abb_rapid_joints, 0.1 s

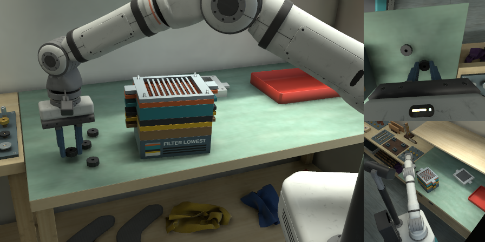R joints -74 58 60 0 63 51, 248 678 827, 0 0 -100, -40 92 0, 26. Torso joints 435. Camera -539 426 1302, 90 0 -45, 1 -100 3
MoveAbsJ [-74.5,57.6,59.8,0.2,62.6,50.7], vmax, fine, tool0;
g_MoveTo 26.1;
Set_torso [434.7];

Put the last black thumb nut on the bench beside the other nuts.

MoveAbsJ [-74.5,58.6,59.8,0.2,61.7,50.6], vmax, fine, tool0;
g_MoveTo 42.1;
